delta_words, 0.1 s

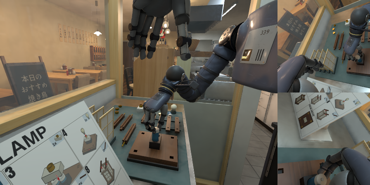R 71 262 496, 0 100 -1, -81 0 -59, 17, tips 15 30 124, 24 62 125, 6 62 125, -10 43 56, -22 41 51. L 46 -7 288, 0 100 0, 45 0 -89, 96, tips 15 12 123, 21 -106 124, 4 -106 125, -13 -107 122, -28 -104 102. Base. Camera 380, 1 24 97, 100 -2 0

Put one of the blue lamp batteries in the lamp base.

R down 4 tipaway 0 close 15t502520493i498488496m500490496r500500501l500499501 L right 0 B500500500
